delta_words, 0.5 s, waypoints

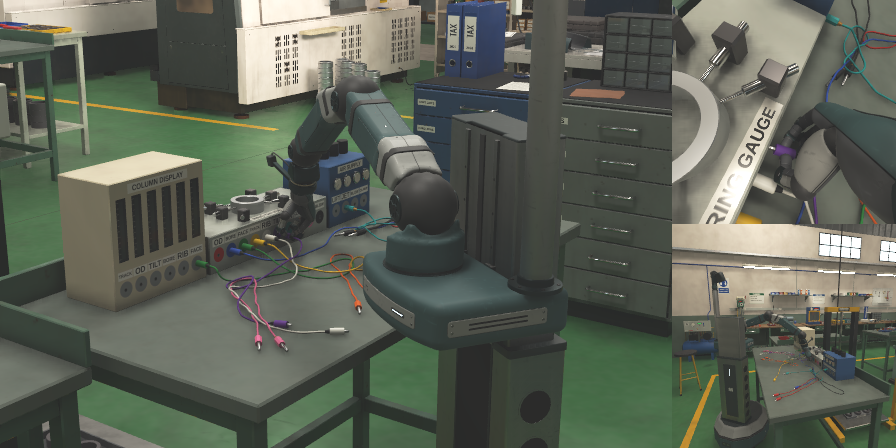R -126 738 2375, -54 82 -18, 57 52 63, 0, tips 13 36 105, 19 56 108, 7 45 62. Base. Camera 767, 0 28 96, 100 0 0

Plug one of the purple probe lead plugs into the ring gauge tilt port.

R right 4 down 4 away 2 tipaway 3 tipleft 1t506513492i503483489m500500499 B500500500
